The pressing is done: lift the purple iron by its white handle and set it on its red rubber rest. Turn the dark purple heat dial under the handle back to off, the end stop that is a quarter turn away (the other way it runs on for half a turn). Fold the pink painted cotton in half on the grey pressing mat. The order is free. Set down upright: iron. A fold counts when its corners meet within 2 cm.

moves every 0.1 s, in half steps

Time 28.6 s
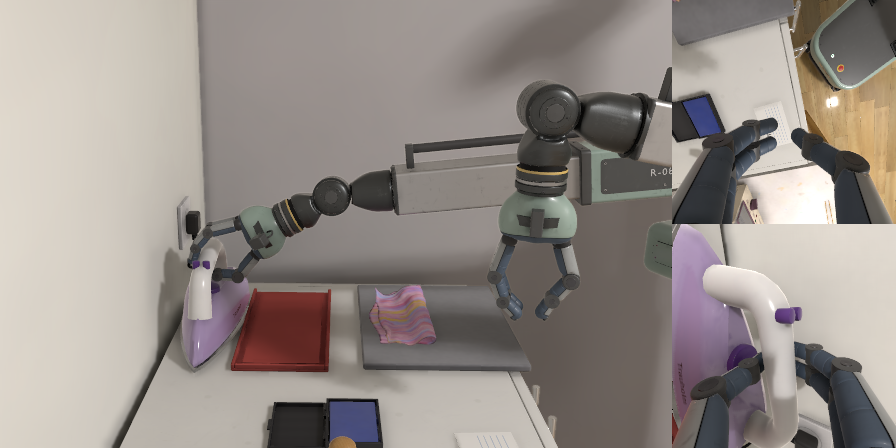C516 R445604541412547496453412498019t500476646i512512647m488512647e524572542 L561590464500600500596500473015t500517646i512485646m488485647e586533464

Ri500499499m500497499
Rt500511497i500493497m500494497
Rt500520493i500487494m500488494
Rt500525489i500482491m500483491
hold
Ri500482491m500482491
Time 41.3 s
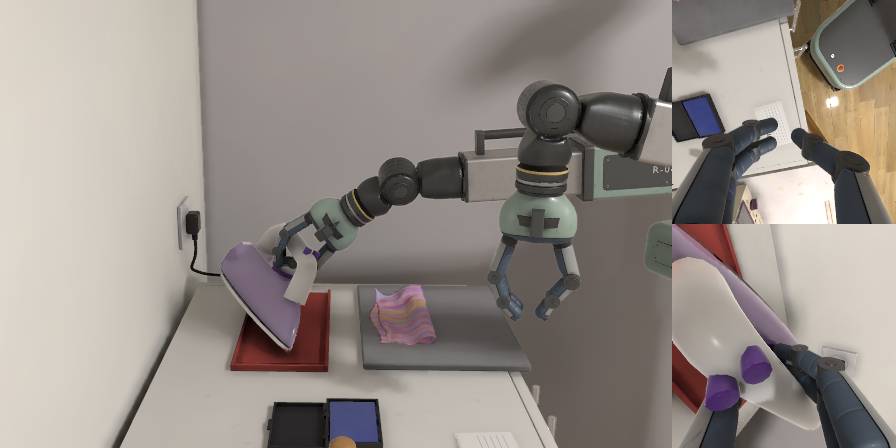C516 R477604549422560518442420512000t500494642i512498644m488499644e550566538 L561590464500600500596500473015t500517646i512485646m488485646e586533464

R497502501499496497500
R490498497499492497500
R482496495499490497500
R477494493499486497500
R472496493499484497500
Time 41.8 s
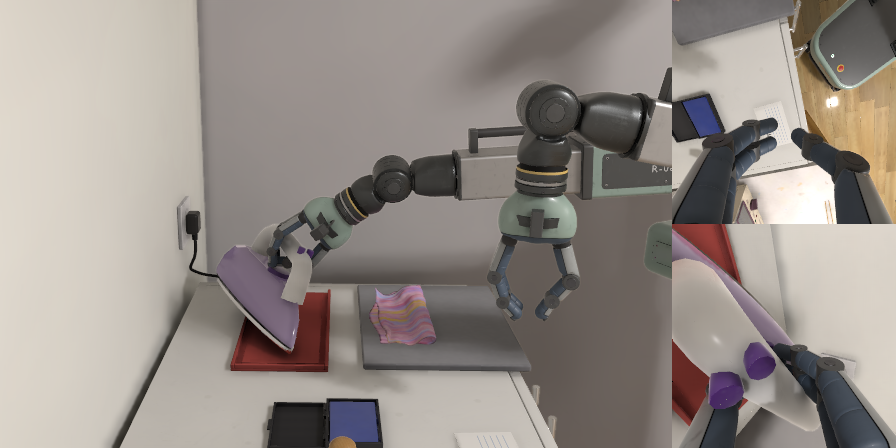C516 R474604548422561513440420509000t500494642i512497644m488498644e547565540 L561590464500600500596500473015t500517646i512485646m488485646e586533464

R472496493499484497500
R472498493499484497500
R474500493499484497500
R473506495500482500500t500511495i500491495m500489494
R475508496500484500500t500504498i500497498m500496498
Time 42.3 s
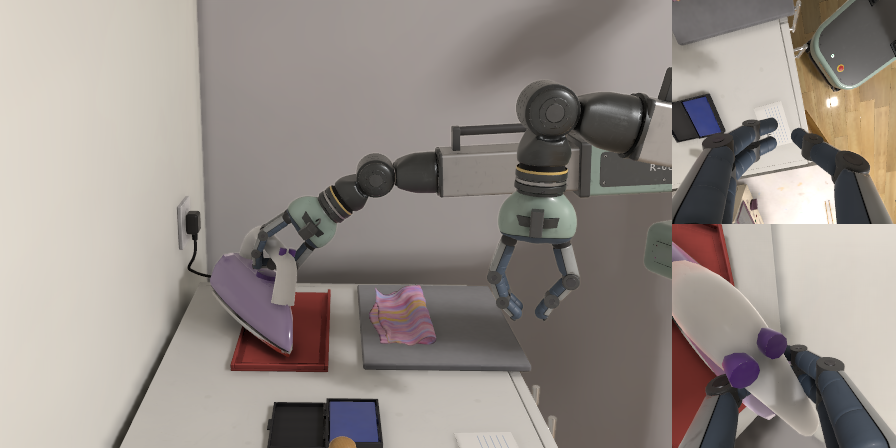C516 R467605546421562504438421501000t500493642i512497644m488498644e541565543 L561590464500600500596500473015t500517646i512485646m488485646e586533464

R479508496500484500500t500499500i500501500m500501500
R483506498499486497500t500497500i500503500m500503500
R486504497499486497500t500495500i500504500m500504500
R492502503499486497500t500482502i500519501m500517500
R497500505500486500500t500480503i500526502m500526500
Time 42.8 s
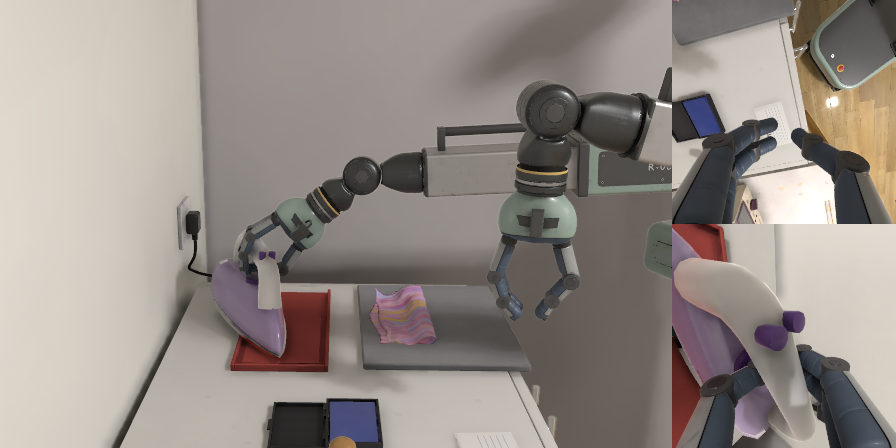C516 R463606545422562496438422496000t500489643i512501645m488504645e536565546 L561590464500600500596500473015t500517646i512485646m488485647e586533464

R502496510500484500500t500486502i500523502m500525500
R503496511499484497500t500491502i500515501m500514501
R504498513499484497500t500491502
R504496513499484497500t500490502m500500501
R505496516499484497500t500491501
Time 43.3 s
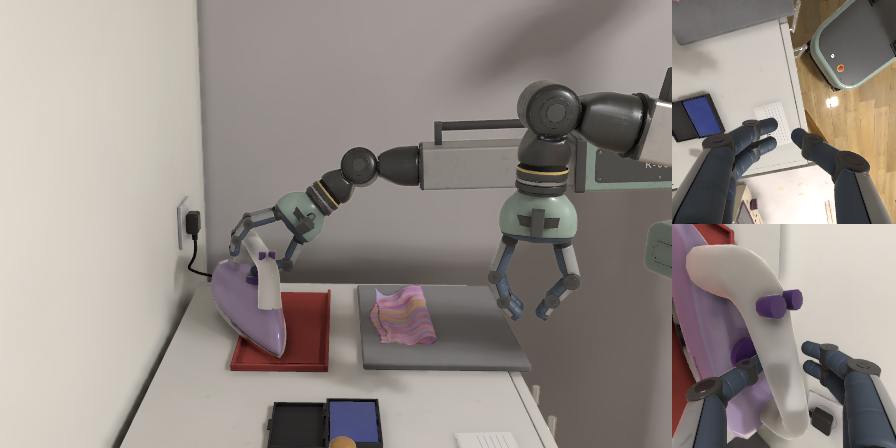C516 R463604548423563487438422488036t500474645i512527647m488529646e535564553 L561590464500600500596500473015t500517646i512485646m488485646e586533464

R506492519499484497500t500491501
R508492524499484497500t500492501
R508490524501484498500
R508488524501486498500
R509486522501486498500t500497501
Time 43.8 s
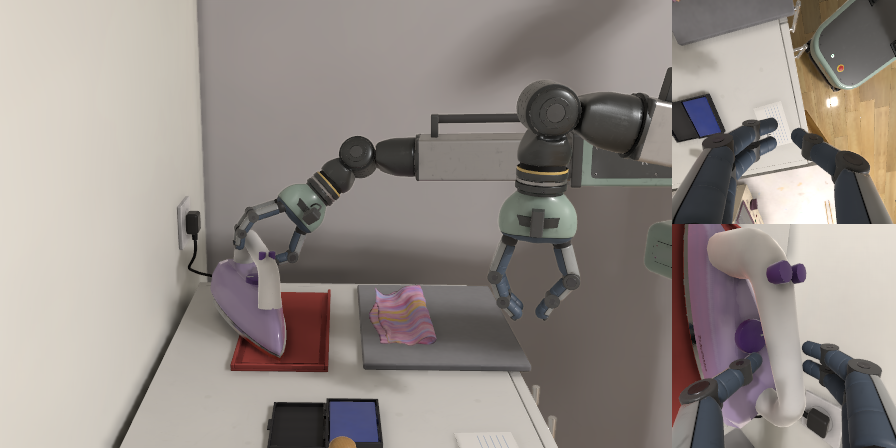C516 R465603552426564478439423481044t500466646i512528647m488528647e534562561 L561590464500600500596500473015t500517646i512485646m488485646e586533464

R507486517500488500500t500501500
R504488513500492500500t500505500
Rt500505499
hold
hold
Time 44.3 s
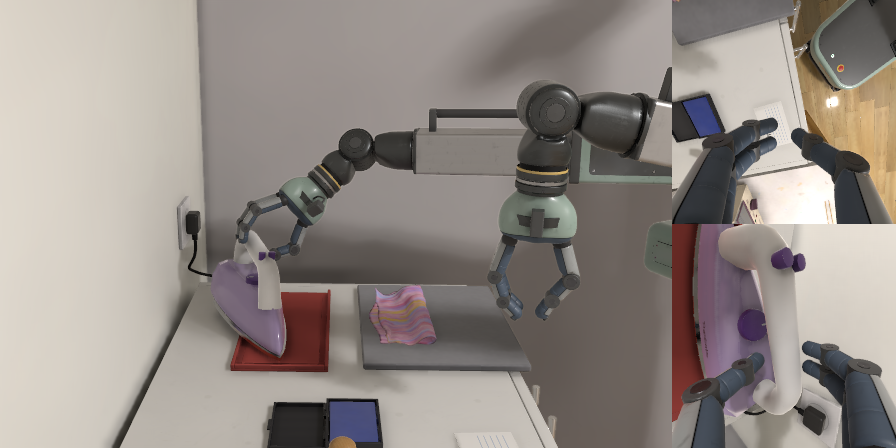C516 R465601555428564474439423478040t500470645i512528647m488528647e534560565 L561590464500600500596500473015t500517646i512485646m488485646e586533464

Rt500501500
hold
R501500498
hold
R500500500
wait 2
R495498497t500502500i500498500m500498500
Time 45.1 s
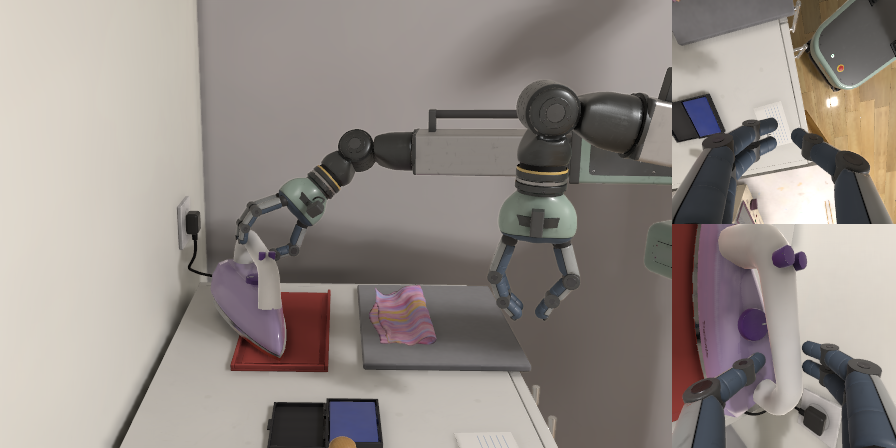C516 R465601555428564474439423478040t500471645i512528647m488528647e534561566 L561590464500600500596500473015t500517646i512485646m488485646e586533464

R491498495t500509498i500493499m500493499
Rt500505500i500495500m500495500
R497498496t500504500i500495500m500495500
Rt500503501i500496500m500496500
Rt500504500i500495500m500495500
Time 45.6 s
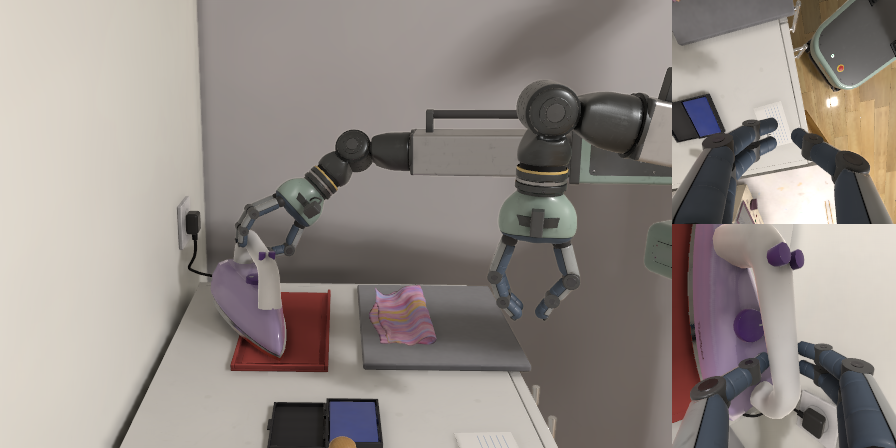C516 R464601555428564474439424478025t500478645i512521646m488521646e533561565 L561590464500600500596500473015t500517646i512485646m488485647e586533464

Rt500504500i500495500m500495500
Rt500499500i500495500m500496500
Rt500499500i500498500m500501500
Rt500509497i500494498m500494498
Rt500519493i500488495m500487495
Rt500524490i500483493m500482493
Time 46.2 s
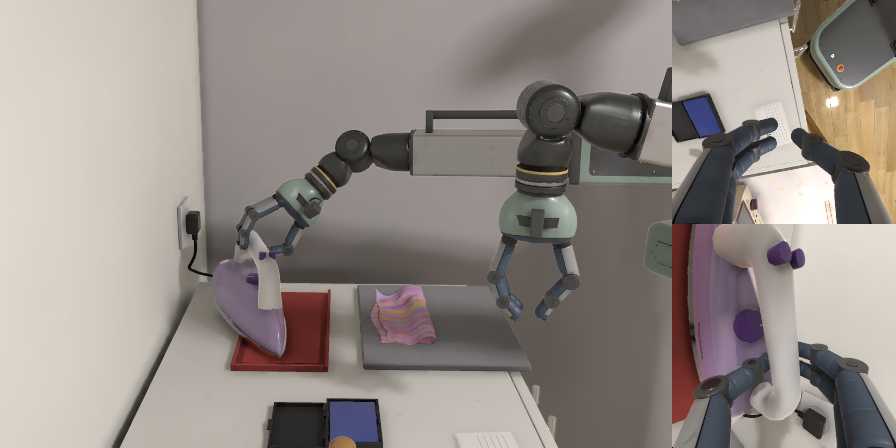C516 R464602554428564474439424478018t500482645i512517646m488517646e533561565 L561590464500600500596500473015t500517646i512485646m488485646e586533464

Ri500483493
Ri500482493m500483493
hold
Ri500483493
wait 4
R503492499
hold
hold
R504488500
R505484498
R507476499500504500500
R513470500500510500500
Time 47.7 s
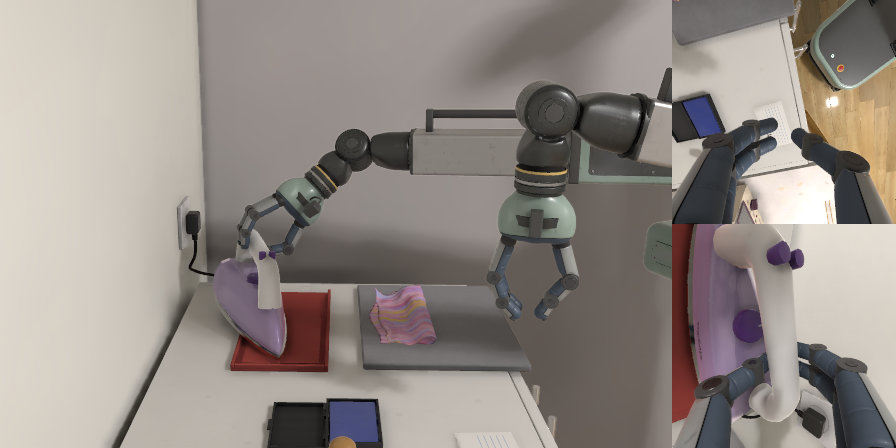C516 R464601555428565475439424478017t500481645i512515646m488515646e533560565 L561590465500600500596500473015t500517646i512485646m488485646e586533464

R523470503500520500500
R536476505500530500500t500523489i500486494m500485494
R545476505500538500500
R546478506499540502500
R546480503499538502500
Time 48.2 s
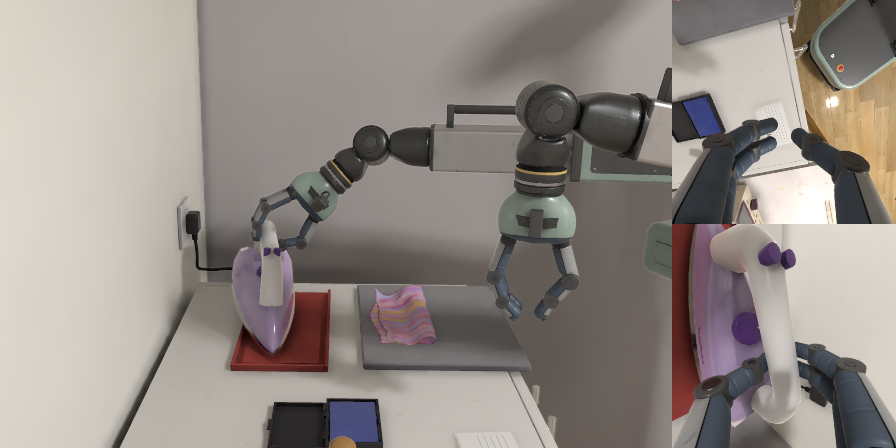C516 R470598556425565490436424491017t500481645i512514646m488515645e542557558 L561590465500600500596500473015t500517646i512485646m488485646e586533464

R546486503499536502500
R545488500499532502500
R543490500499528502500
R534490499498522499500
R525492499498516499500
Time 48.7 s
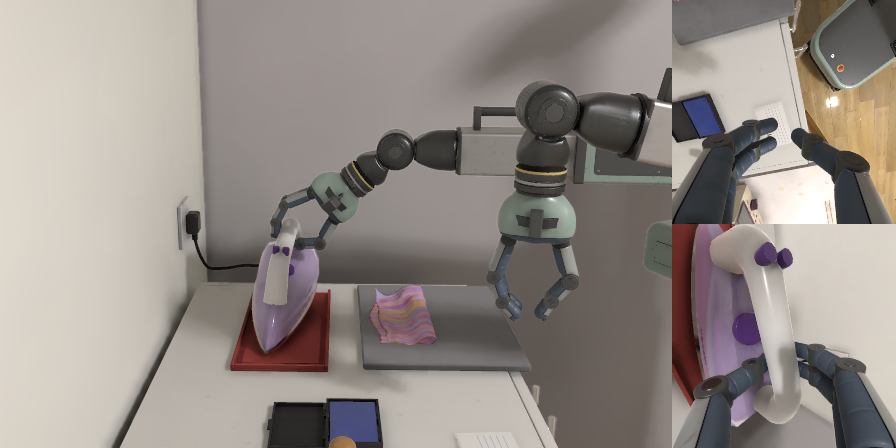C516 R479597557424564507436423505017t500481645i512514646m488515645e550557550 L561590464500600500596500473015t500517646i512485646m488485646e586533464

R517490497498510499500
hold
R507490499
hold
hold
R503494499498502499500
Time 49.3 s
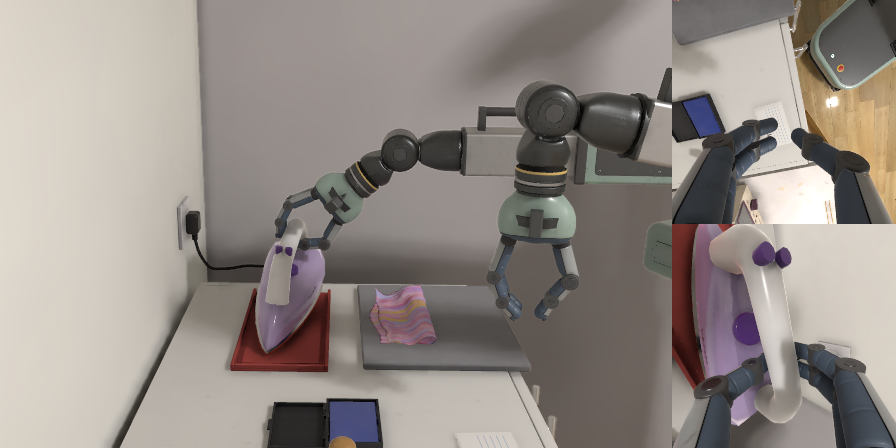C516 R480597557424565510436424508017t500481645i512514645m488515645e552557549 L561590464500600500596500473015t500517646i512485646m488485647e586533464

R501496498495500497500
R499500497494500495500
R496502498493498492500
R496502498492498489500
R496504500492498489500
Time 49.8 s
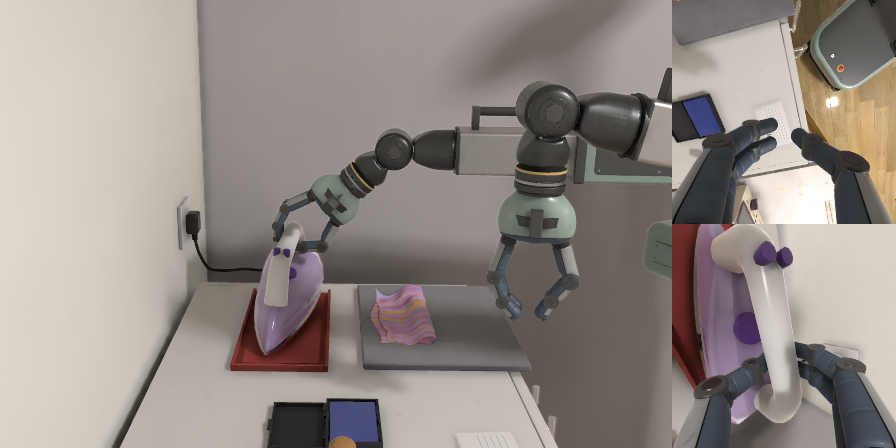C516 R479599557427568507433427510016t500481645i512514645m488515645e549557550 L561590465500600500596500473015t500517646i512485646m488485646e586533464

R497504501493500492500
R496504503492500494500
R498504504494500495500
R500504504494502495500
R501502503496502495500
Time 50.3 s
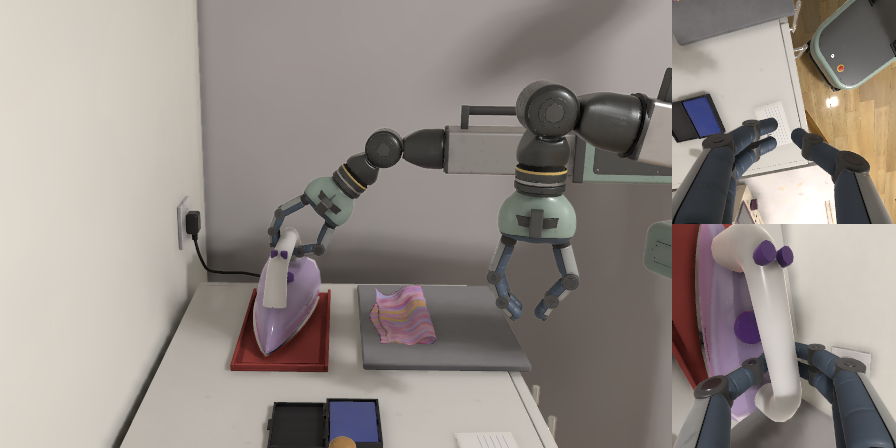C516 R477602558430572503429431513016t500481645i512514645m488515645e545557553 L561590465500600500596500473015t500517646i512485646m488485646e586533464

hold
R503498499
hold
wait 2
R505500498
R504508497t500517493i500490497m500489496
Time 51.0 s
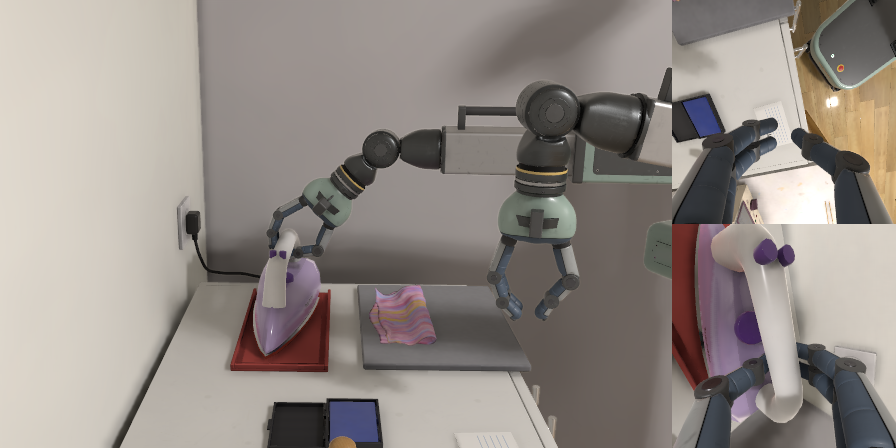C516 R477602558431573503428432514015t500482644i512514645m488515645e544557554 L561590465500600500596500473015t500517646i512485646m488485647e586533464

R504508497t500506498i500496499m500496499
Rt500497501i500501500m500501500
Rt500494501i500502500m500502500
Rt500492500i500504499m500503499
Rt500484500i500516499m500515499
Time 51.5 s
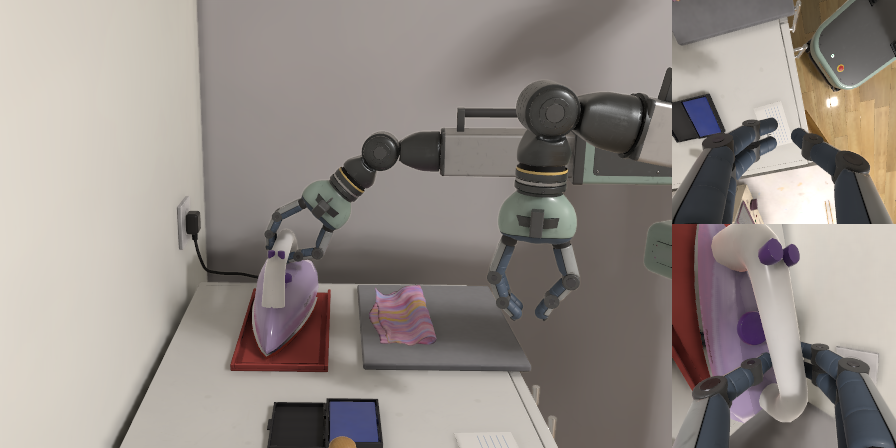C516 R477604558431573503428432514023t500479644i512519647m488520647e544558553 L561590464500600500596500473015t500517646i512485646m488485646e586533464

Rt500487501i500518499m500516499
R505500498i500517499m500515499
Ri500506500m500506500
Ri500499501m500499501
Rt500499500
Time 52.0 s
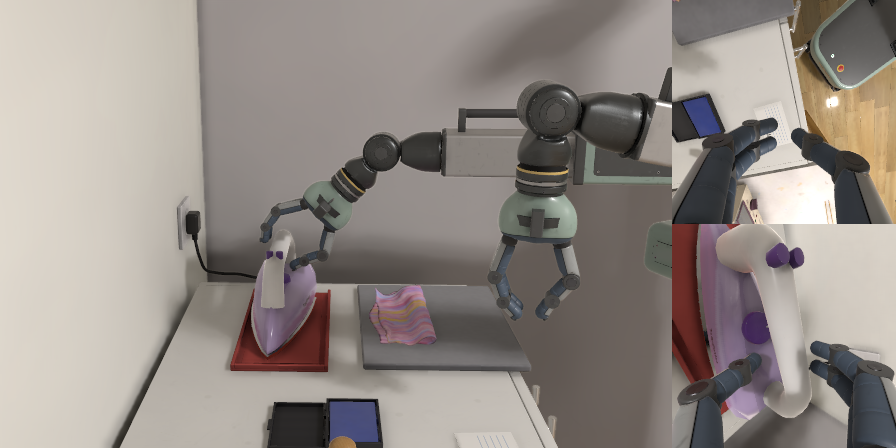C516 R477604558431573503428432514052t500467645i512536646m488536646e544559553 L561590464500600500596500473015t500517646i512485646m488485646e586533464

hold
R503496499
Ri500499500
R504494500
R504492500
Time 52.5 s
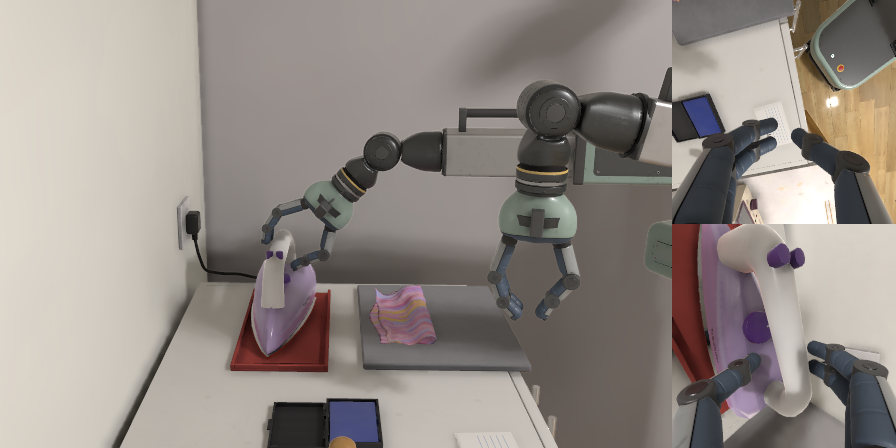C516 R478604558431573503428432514050t500466645i512533647m488534647e544558553 L561590464500600500596500473015t500517646i512485646m488485647e586533464

R507490499
R510484498
R514478498
R528464498
R541450499
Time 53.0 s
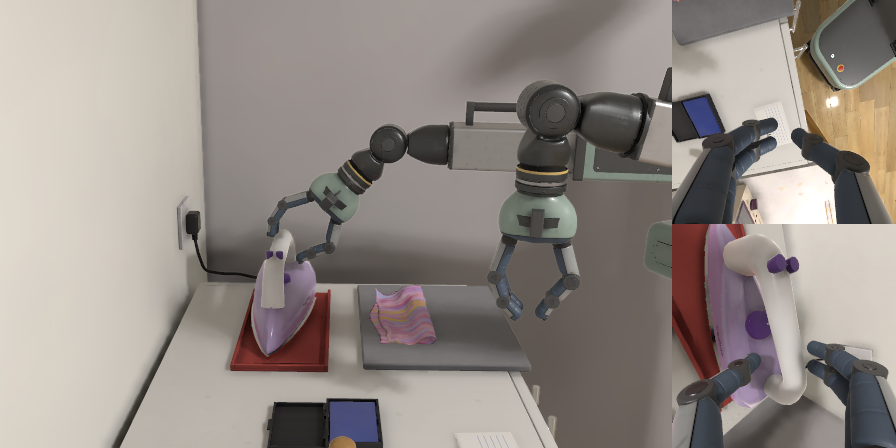C516 R481599558431573503428432514050t500466645i512533647m488534647e547556553 L561590464500600500596500473015t500517646i512485646m488485646e586533464

R553438498
R558436496
R551446497
R538458497
R521476498
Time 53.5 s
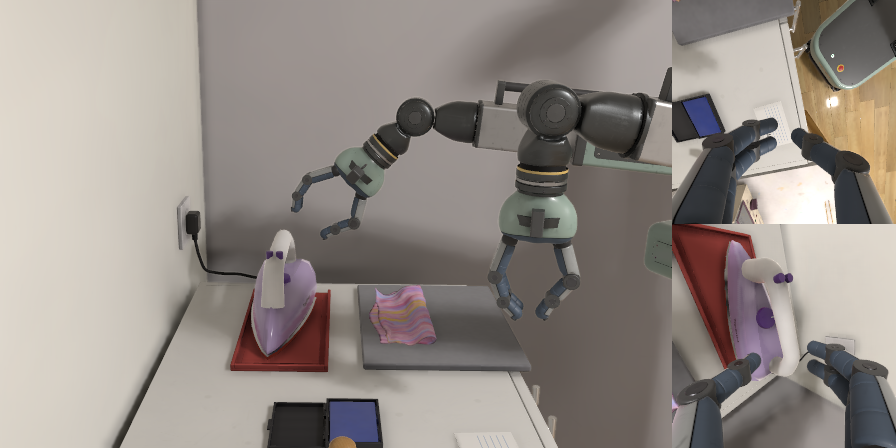C516 R491588558431573503428432514050t500466645i512533647m488534647e557546553 L561590464500600500596500473015t500517646i512485646m488485646e586533464

hold
hold
hold
R500498500500498500500
hold
Rt500496501i500504501m500503501
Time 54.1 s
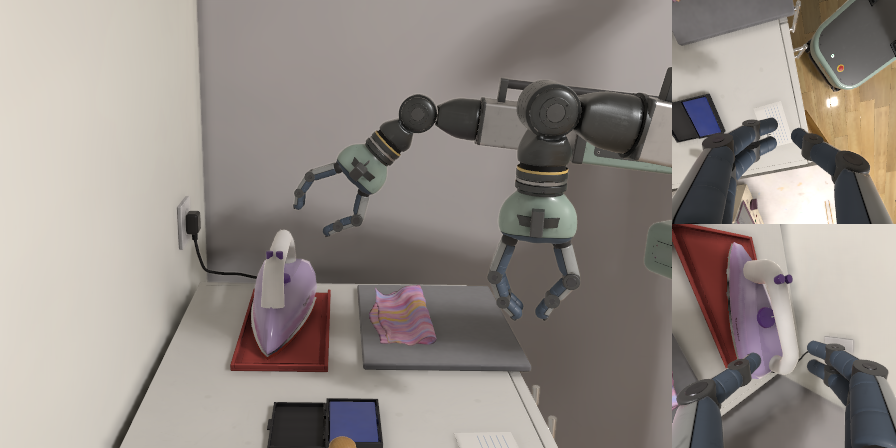C516 R492588558431573502428432514050t500466645i512533647m488534647e558545553 L561590464500600500596500473015t500517646i512485646m488485647e586533464

Rt500478501i500521501m500521501
Rt500455496i500546495m500546495
Rt500445485i500550490m500554487
Rt500454479i500546483m500543484
Rt500473483i500528485m500528485
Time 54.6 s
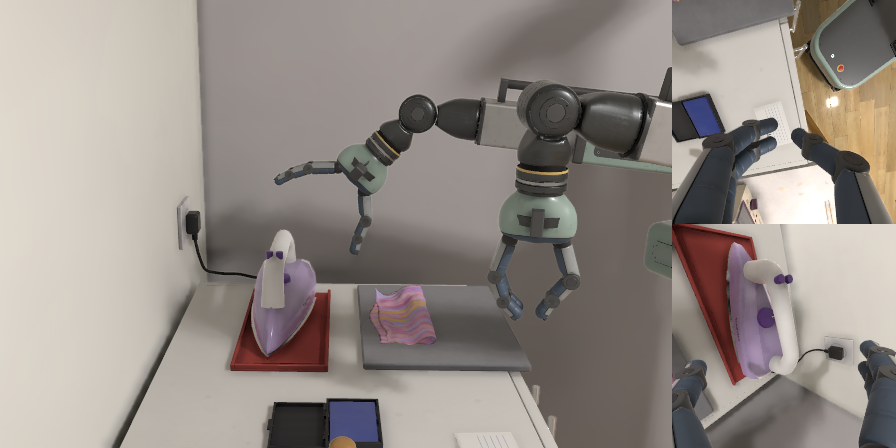C516 R492588558431573502428432514126t500407633i512592637m488591636e558545553 L561590464500600500596500473015t500517646i512485646m488485646e586533464

Ri500516489m500515490
R501496498t500491493m500508494
Rt500496496
Rt500498497
R507504490498504495500i500501499
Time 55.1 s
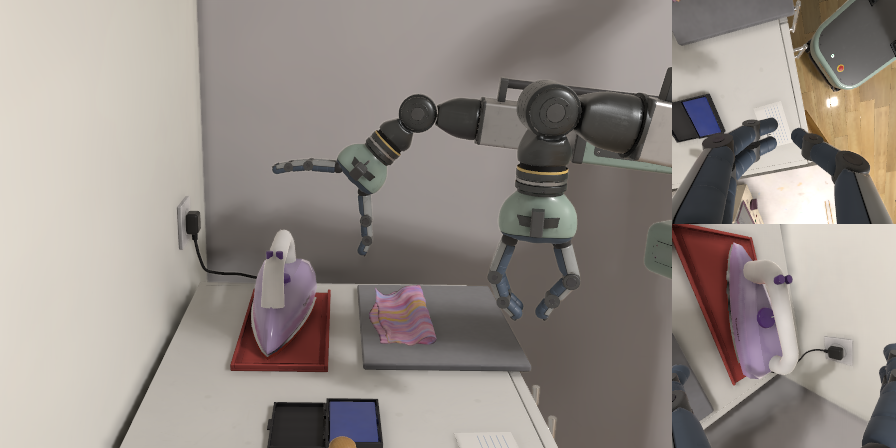C516 R492588558432573502428432514126t500399626i512602629m488602629e558545553 L561590464500600500596500473015t500517646i512485646m488485647e586533464

R513512480497510489500
R526526457491522478500
R539540437487534464500
R549552422484544456500
R553556415486550452500
